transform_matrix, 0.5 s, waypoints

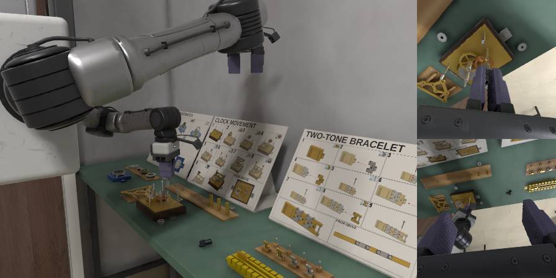R 607 21 452, 0 0 -100, 0 -100 0, 94. L 408 163 135, 0 0 -100, -76 -65 0, 8. Base. Camera -39 -776 424, 53 83 -17, 84 -54 -2
right matrix: 1.000 -0.001 0.000 0.607 -0.001 -1.000 0.000 0.021 0.000 0.000 -1.000 0.452; gripper: 0.094
left matrix: 0.647 -0.763 0.000 0.408 -0.763 -0.647 0.003 0.163 -0.003 -0.002 -1.000 0.135; gripper: 0.008
base: 0.000 0.000 0.000

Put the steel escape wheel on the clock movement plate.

right matrix: 1.000 -0.001 0.000 0.607 -0.001 -1.000 0.000 0.022 0.000 0.000 -1.000 0.452
left matrix: 0.646 -0.763 0.000 0.407 -0.763 -0.646 0.002 0.162 -0.001 -0.001 -1.000 0.115; gripper: 0.000
